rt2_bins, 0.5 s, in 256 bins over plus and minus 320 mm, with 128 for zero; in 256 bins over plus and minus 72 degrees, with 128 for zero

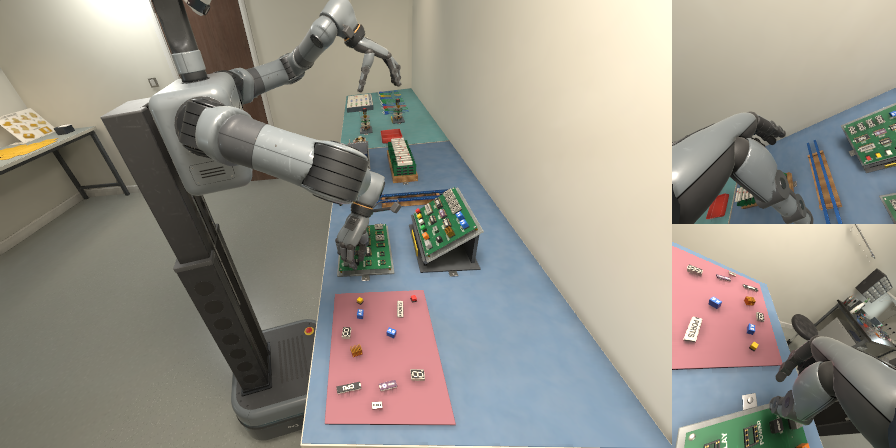R 356 -214 920, 0 0 -100, -83 -55 0, 11, tips 17 27 124, 25 65 125, 6 44 75, -13 40 67. L 552 95 1322, 0 0 -100, -100 0 0, 96, tips 17 13 122, 29 -106 123, 6 -107 125, -18 -107 121. Base. Camera 221 -877 1509, 11 82 -56, 97 -22 -12

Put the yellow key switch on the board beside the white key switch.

0 119 93 120 128 128 101 227 128 128 128 128 128 128 128 128 128 128 128 128 128 128 128 128 128 128 0 128 128 128 128 128 128 128 128 128 128 128 128 128 128 128
